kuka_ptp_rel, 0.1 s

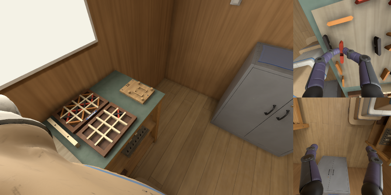R joints -15 133 18 136 -56 26 67, 262 -375 344, 0 0 -100, 0 100 0, 126, tips 0 -74 146, 0 74 147. L joints -42 64 -109 107 70 -26 -50, -222 395 58, 0 0 -100, 26 97 0, 3, tips 0 8 145, 0 -11 146. Torso joints 624. Base. Head 31 49. Camera 78 41 691, 56 34 -75, 52 -85 0

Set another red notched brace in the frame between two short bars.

L: PTP_REL {A1 1.74, A2 2.56, A3 0.58, A4 3.73, A5 -1.55, A6 -0.83, A7 -2.07}
L: GRIP(0.0)
